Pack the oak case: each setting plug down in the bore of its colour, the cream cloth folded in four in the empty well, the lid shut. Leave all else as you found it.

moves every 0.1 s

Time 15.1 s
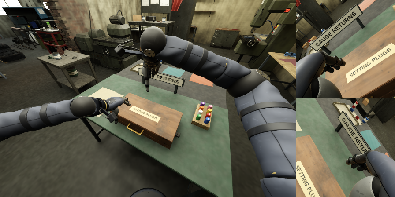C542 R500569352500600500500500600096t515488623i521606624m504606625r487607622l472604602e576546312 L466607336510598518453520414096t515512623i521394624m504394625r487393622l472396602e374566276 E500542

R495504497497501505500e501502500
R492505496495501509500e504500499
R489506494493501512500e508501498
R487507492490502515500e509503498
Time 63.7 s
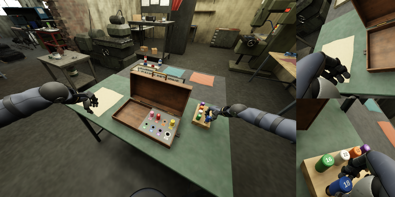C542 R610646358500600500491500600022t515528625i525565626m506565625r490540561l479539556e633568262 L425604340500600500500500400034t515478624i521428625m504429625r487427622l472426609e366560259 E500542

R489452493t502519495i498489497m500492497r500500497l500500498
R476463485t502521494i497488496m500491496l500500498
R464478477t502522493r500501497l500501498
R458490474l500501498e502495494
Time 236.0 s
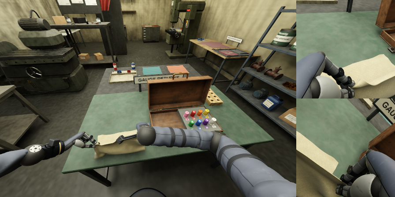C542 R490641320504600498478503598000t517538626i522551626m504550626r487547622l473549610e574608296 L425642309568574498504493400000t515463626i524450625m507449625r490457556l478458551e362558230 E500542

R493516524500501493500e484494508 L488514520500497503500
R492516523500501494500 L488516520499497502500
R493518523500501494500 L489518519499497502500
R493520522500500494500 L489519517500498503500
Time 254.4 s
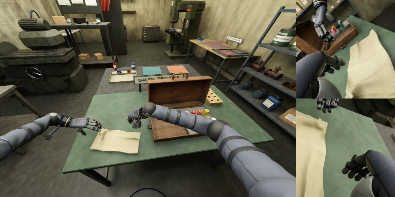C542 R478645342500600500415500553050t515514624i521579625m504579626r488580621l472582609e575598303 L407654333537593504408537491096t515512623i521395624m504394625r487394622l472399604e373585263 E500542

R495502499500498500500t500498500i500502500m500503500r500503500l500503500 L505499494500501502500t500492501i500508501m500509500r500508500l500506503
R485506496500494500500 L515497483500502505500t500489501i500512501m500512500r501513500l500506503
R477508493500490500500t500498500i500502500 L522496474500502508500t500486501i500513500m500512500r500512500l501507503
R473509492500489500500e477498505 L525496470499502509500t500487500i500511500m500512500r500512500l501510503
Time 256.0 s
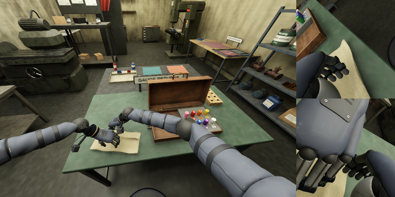C542 R447659338501600500402501519055t515512624i521582625m504582626r488583621l472585609e542597304 L442659314500600500400500502055t515488624i521419626m504418625r487418622l473415609e371580262 E500542

hold
hold
hold
L500501501
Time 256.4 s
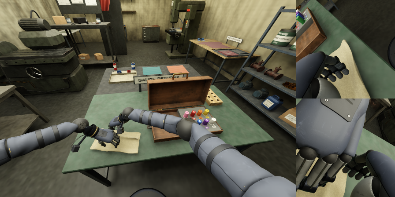C542 R447659338500600500402501519055t515512624i521582625m504582626r488583621l472585609e542597304 L442659314500600500400500502055t515488624i521419626m504418625r487418622l473415609e371580262 E500542

hold
L500500500
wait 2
R500511500500500502500 L500510499500500499500
R500520500501500503500 L500520499500500498500
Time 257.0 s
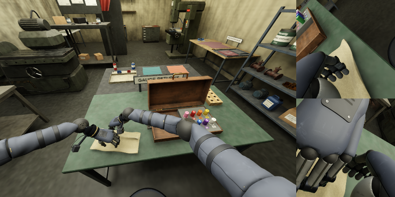C542 R447661339499600500402499519055t515512624i521582625m504582626r488583621l472585609e542598303 L442661314501600500400501502055t515488624i521419626m504418625r487418622l473415609e371581263 E500542

R500520499 L500521500500500498500
R500516500 L500516501
R500514500 L500513500
R500511499 L500511499
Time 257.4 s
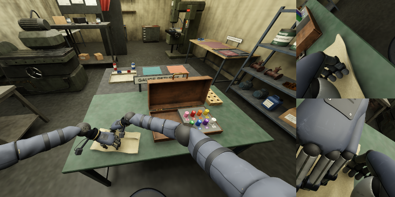C542 R447669338498600501402498519055t515512624i521582625m504582626r488583621l472585609e541602301 L442669314502600500400502502055t515488624i521419626m504418625r487418622l473415609e373585263 E500542

R501506500 L500506499
hold
Lt500499500i500499500
Rt501505500i500496500m500496500r500496500l500495500 Lt500495500i500504500m500504500r500504500l500505500
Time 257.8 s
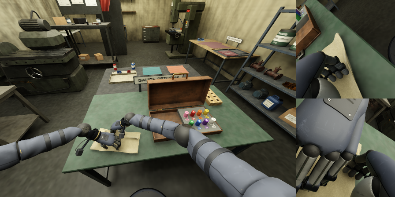C542 R447670339498600501402498519055t514512624i521582625m504582625r488583621l472585609e540602301 L442670314502600501400502502056t515489624i521419625m504418625r487418622l473415609e373586264 E500542

R501504500i500495500m500495500r500495500l500494500 Li500505500m500505500r500505500
Ri500495500m500495500r500495500l500494500 Li500505500m500505500r500505500l500505500
Rt500505500i500495500m500495500r500495500l500494500 Lt501495500i500505500m500505500r500505500l500505500
Ri500495500m500495500r500495500l500494500 Lt501495500i500505500m500505500r500505500l500505500
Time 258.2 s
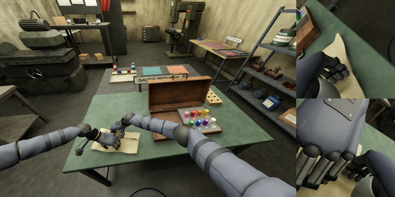C542 R447670339498600501402498519047t515514624i521576625m504577625r488577621l472577609e540602301 L442670314502600501400502502048t514486624i521424626m504423625r487424622l473422609e373586264 E500542

Rt500505500i500495500m500495500r500495500l500494500 Li500505500m500505500r500505500l500505500
Ri500495500m500495500r500495500l500495500 Lt501495500i500506500m500505500r500505500l500505500
Rt501505500i500495500m500495500r500496500l500495500 Lt501495500i500506500m500505500r500505500l500505500
Rt500505500i500495500m500495500r500496500l500495500 L500504500t501495500i500506500m500505500r500505500l500505500
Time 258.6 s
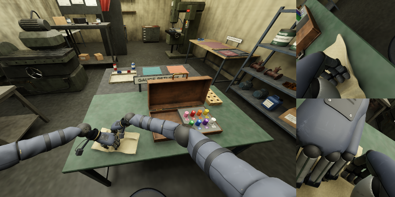C542 R447670339498600501402498519038t515517624i521570625m504570625r488570621l472570609e540602301 L442670314502600501400502502038t515483624i521430626m504429625r487430622l472429609e373586264 E500542

Rt500505500i500495500m500495500r500496500l500495500 Lt500495500i500506500m500505500r500505500l500505500
Rt500505500i500495500m500495500r500496500l500495500 L499504500t500495500i500506500m500505500r500505500l500505500
Rt500505500i500494500m500495500r500496500l500495500 Lt500495500i500506500m500505500r500505500l500505500
Rt500505500i500494500m500495500r500496500l500495500 Lt501494500i500507500m500505500r500505500l500505500
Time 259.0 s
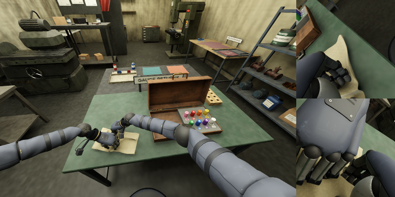C542 R447670339498600501402498519029t515520624i521564626m504565625r488565621l472563609e540602301 L442670314502600501400502502028t514479624i521437626m504436626r487437622l472435609e373586264 E500542

Rt500506500i500494500m500495500r500496500l500495500 Lt501494500i500507500m500506500r500505500l500505500
Rt500506500i500494500m500495500r500496500l500495500 Lt500494500i500507499m500506500r500505500l500505500
Rt500506500i500493500m500494500r500496500l501495500 Lt500494500i500508499m500506500r500505500l500505500
Rt500506500i500493500m500494500r500496500l501495500 Lt500494500i500507500m500506500r500505500l500505500
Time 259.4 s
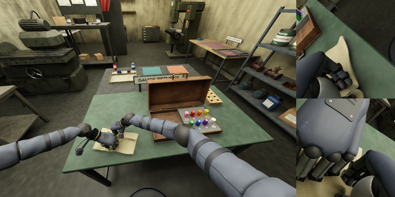C542 R447670339498600501402498519017t516526624i521557626m504559626r488560621l472557609e540602301 L442670314503600501400502502015t514474625i521444626m504442626r487443622l472442609e373586264 E500542

Rt499505500i500492499m500494500r500496500l500495500 Lt501493500i500506500m500506500r500505500l500505500
Rt499505500i500492498m500494500r500496500l500495500 Lt501493499i500508498m500506499r500506500l501505500
Rt499506500m500494500r500496500l500495500 Lt501492499m500506499r500506500l501505500
Rt499507500m500494500r500495500 Lt501497500m500506500r500506499l500505500
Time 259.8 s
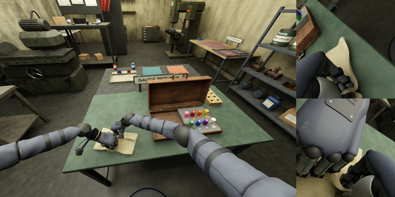C542 R447670339498600501402497519006t516530625i522550626m504551626r488555621l472550609e540602301 L442670314502600501400502502005t514470625i521451625m504449626r487449622l472448609e373586264 E500542

Rt499505499m500499499r500492500 Lt501493499m500501499l500503500
Rt500510497i499493497m501497498 Lt502488497i499505498m500502498
Rt500514496i499491497m501496498 Lt502484496i499507497m500503498
hold
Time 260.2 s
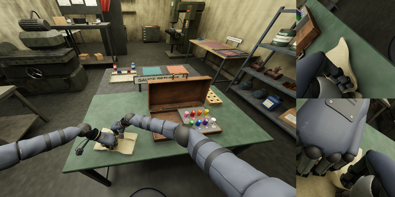C542 R447670338498600501402498519003t516532625i522550626m504550625r488548622l472549609e540602301 L442670314502600501400502502003t514469625i521452625m504449625r487451622l472451609e373586264 E500542

hold
hold
hold
R501493502 L499492499
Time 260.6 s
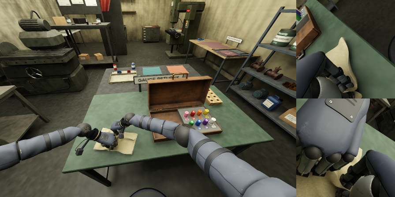C542 R447669338498600501402498519002t516532625i522550626m504549625r488547621l472549609e540602301 L442669314502600501400502502002t514468625i521452625m503450625r487451622l472451609e373586264 E500542

R502481502 L499479499
R501472502 L500471501
R501468500 L503468500
R501468501500499501500i498492497e507485510 L505467500500499500500
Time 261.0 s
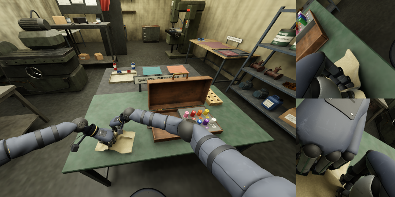C542 R447657339498600501402497519001t516533625i522549625m504549625r488547621l472549609e544598304 L442656314502600501400502502001t514467625i521452625m503450626r487452622l472451609e370581262 E500542

R500469502500498500500e505483510 L506467502499498500500
R499468503499495499500e501479510 L508467503499494500500e496486500
R499466504499491499500t500513496e498473511 L511467504500491500500
R499465504500489499500e495474510 L513467505500490501500
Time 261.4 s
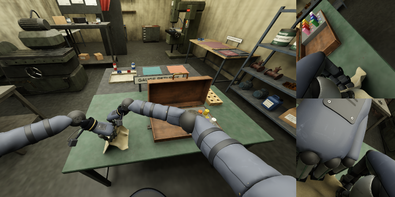C542 R447643340498600500400498510001t516533625i521549625m504549625r488547621l472549609e545589308 L447642315502600500400502492001t514467625i521452625m503450626r487452622l472451609e369575261 E500542

R499466504500489499500e494478507 L515468505500490501500
R499468504500490499500e493476507 L515469505500490501500
R499471504500491499500e492477506 L513472505500491501500
R499483503e494487503 L508484503
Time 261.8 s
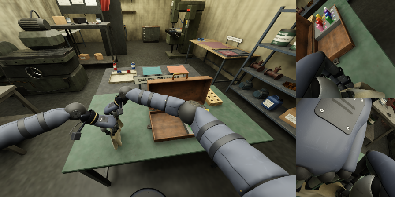C542 R447629342500600501400500495001t516533625i521549625m504549625r488547621l472549609e542578311 L452629318500600501402500478001t514467625i521452625m503450626r487453621l472451609e369572263 E500542

R500494501 L503495500
R500500500
hold
hold
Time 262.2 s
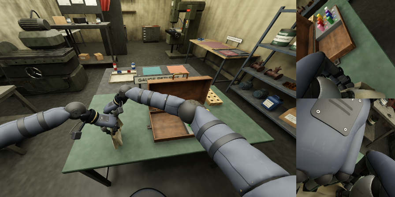C542 R447629342500600500400500495001t516533625i521549625m504549625r488547621l472549609e542577312 L453629318500600500402500478001t514467625i521452625m503450626r487453621l472451609e369571264 E500542

hold
hold
hold
hold
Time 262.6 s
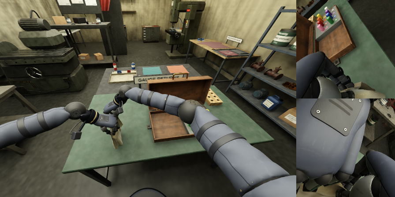C542 R447629342500600500400500495001t516533625i521549625m504549625r488547621l472549609e542577311 L452629318500600500402500478001t514467625i521452625m503450626r487453621l472451609e369571264 E500542

hold
hold
hold
hold
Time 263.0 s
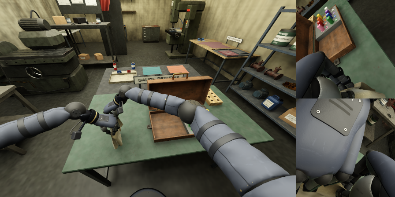C542 R447629342500600500400500495001t516533625i521549625m504549625r488547621l472549609e542577311 L452629318500600500402500478001t514467625i521452625m503450626r487453621l472451609e369571264 E500542

hold
hold
hold
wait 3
R516502508 L515502508
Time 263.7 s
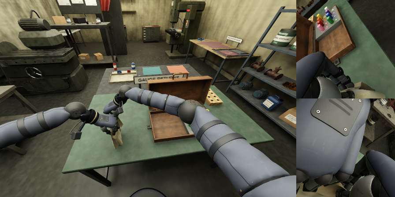C542 R447629342500600500400500495001t516533625i521549625m504549625r488547621l472549609e542577311 L452629318500600500402500478001t514467625i521452625m503450626r487453621l472451609e369571264 E500542

R531504516 L531505516
R539506521 L539506521
R540506521499499500500 L540505521
R538505520 L539505520
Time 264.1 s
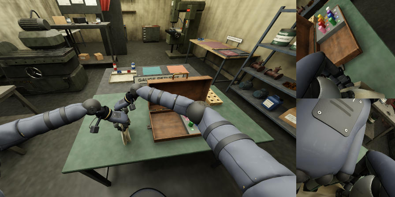C542 R461631350500600500400500495001t516533625i521549625m504549625r488547621l472549609e552580312 L467631325500600500402500478001t514467625i521452625m503450626r487453621l472451609e378577278 E500542

R536505519e522501500 L537505518
R537505518e523500500 L537505517e530507530
R539505518e523501498 L538505517
R540505516 L539505516
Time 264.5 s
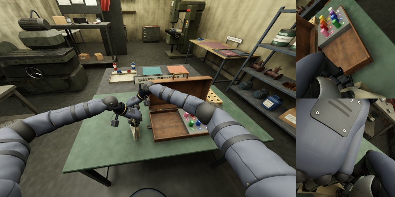C542 R478633358500600500400500495001t516533625i521549625m504549625r488547621l472549609e563580312 L484633334500600500402500478001t514467625i521452625m503450626r487453621l472451609e392581292 E500542

R539505513 L539505513
R537504510 L538504510
R537504508 L537503508
R537503507 L537503507
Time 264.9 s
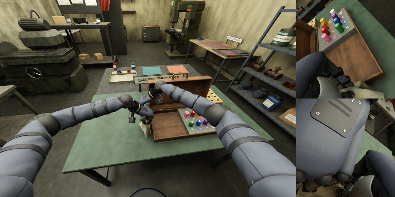C542 R493635363500600500400500495001t516533625i521549625m504549625r488547621l472549609e572582310 L499635338500600500402500478001t514467625i521452625m503450626r487453621l472451609e406584301 E500542

R538503507e522499495 L538503506
R538504507e521498495 L538504506
R538505507e519500494 L538505507
R537507506e517502493 L537507506
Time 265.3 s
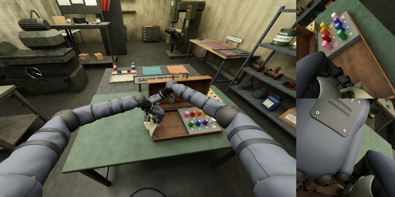C542 R512637366500600500400500495001t516533625i521549625m504549625r488547621l472549609e582582307 L518637342500600500402500478001t514467625i521452625m503450626r487453621l472451609e421586307 E500542

R535509506e514502494 L535509505
R533513506 L533513505
R532517505 L532516505
R530520504 L530519504
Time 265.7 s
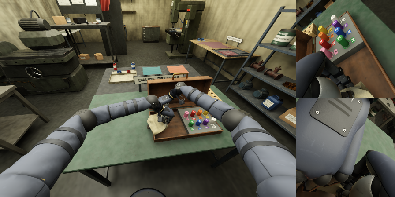C542 R527643369500600500400500495001t516533625i521549625m504549625r488547621l472549609e587584305 L533643345500600500402500478001t514467625i521452625m503450626r487453621l472451609e437589309 E500542

R529521504 L529522504e531507498
R526522504 L526523503501499497500e526509496
R523522504 L522522503502500494500
R521523503 L520524503502500493500
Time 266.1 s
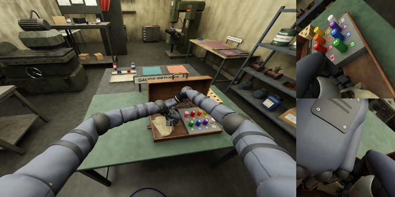C542 R538652370500600500400500495001t516533625i521549625m504549625r488547621l472549609e587588303 L543651346502600500403502478001t514467625i521452625m503450626r487453621l472451609e449593307 E500542

R520524503 L519525503502500494500
R519524502 L518524502502500494500
R518522502 L517522502501500494500
R511513501 L510514501
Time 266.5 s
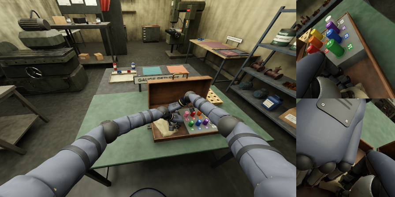C542 R547663372500600500400500495001t516533625i521549625m504549625r488547621l472549609e583591303 L553663347512599502403513478001t514467625i521451625m503450626r487453621l472451609e458600302 E500542

L503505500501499499500
hold
hold
hold
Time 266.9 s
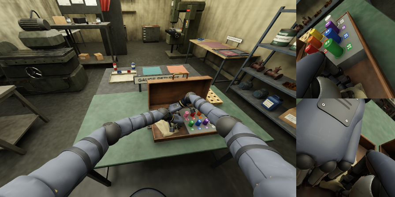C542 R549664372500600500400500495001t516533625i521549625m504549625r488547621l472549609e583592303 L554664348513599503404514478001t514467625i521451625m503450626r487453621l472451609e460601302 E500542

hold
Rt500511497i500495498m500499499r499502500l499502500 Lt502490497i500505498m501502498r500498501l500498500
Rt500503498i501508501m499508500r499508501l498509501 Lt502497499i500495501m501493500r500492501l499493501
Rt499495500i500514501m500513500r500518501l499520501 Lt501506500i500485502m501489500r500480502l499481501
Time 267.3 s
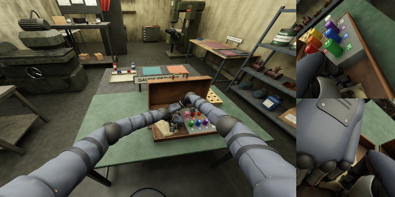C542 R548664372500600500400500495002t516533625i521549625m504551625r487550622l471552609e583592303 L554664348513599503403514478002t514466624i521450625m504447625r487450622l472448610e459601301 E500542

Rt499491500i500518501m500515500r499521501l501519500 Lt501510500i500483501m500486500r500481500l500480500
R500500500i499516500m500513500r501514500l501510499 Lt500510500i500485499m500488500r501487499l501487499
Rt500495500i500510499m500508500r501506499l501506499 Lt500505500m500492500l501494499
hold
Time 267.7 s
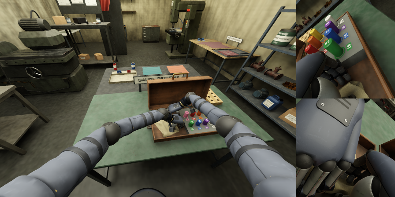C542 R548664372500600500400500495028t515525625i521568626m504568625r488570622l472570609e582592303 L554664347513599503403514478028t515475624i521432625m504432625r488431622l472429610e459601301 E500542

Rm500502500 Li500499500r500499500
hold
hold
R500492500 L499490500
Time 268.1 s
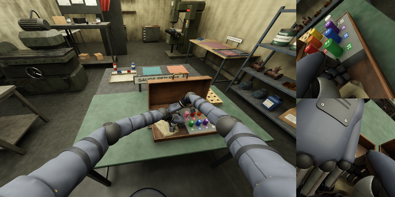C542 R548664372500600500400500495030t515524624i521569625m504569625r488570622l472572609e583592303 L554664347513599503403514478030t515476624i521431625m504431625r488430622l473428609e459601301 E500542

R500479500 L497472500e487486511
R500466500 L496457500e482473518
R500459500 L495450499e481469518
R501457500 L491450497e479472515
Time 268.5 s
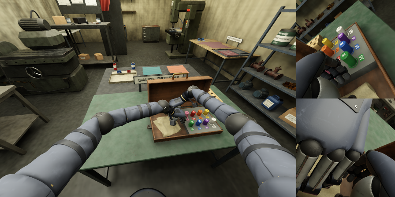C542 R548649372500600500400500495030t515524624i521569625m504569625r488570622l472572609e590587303 L552645347513599504404514478030t515476624i521431625m504431625r488430622l473428609e452591308 E500542

R501457500e516480500 L485452496499499500500e475474511
R503459500500502501500t500498500i500503500m500502500r500502500l500502500e516480498 L475458495499495501500e468477509
R506461501500506502500 L464467493498489503500
R509464501501511503500t500498500i500502500m500502500 L456475490497486504500
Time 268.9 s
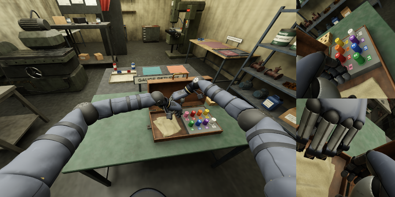C542 R550631372499600501400499501034t515523624i521572625m504571625r488572622l472574609e597579301 L540628344510599503406511467030t515476624i521431625m504431625r488430622l473428609e438581312 E500542

R512466502501517503500 L453479489497486505500
R516468502501520504500 L453480490498486505500
R518469503502520505500 L453481491498486504500
R518469504502521505500e525488482 L452483493497487504500t500508500i500492500m500492500r500492500l500492500e461485491
